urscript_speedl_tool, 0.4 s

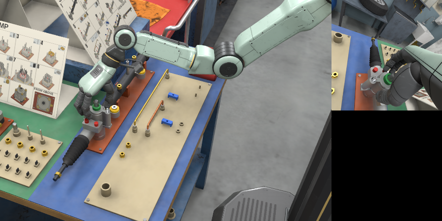R -180 996 1078, -1 100 0, -79 -1 -61, 57, tips 20 19 149, 30 95 150, 8 95 150, -13 51 71. Camera 2034, 3 68 74, 100 -5 0

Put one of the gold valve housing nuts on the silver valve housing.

speedl(in_tool([-0.002, 0.000, -0.088, 0.00, 0.00, 0.00]), a=5)
rq_move(126)
set_thumb([0.000, 0.000, 0.000])
set_index([0.003, -0.002, 0.000])
set_middle([0.000, -0.008, 0.000])
set_ring([0.000, -0.007, 0.016])
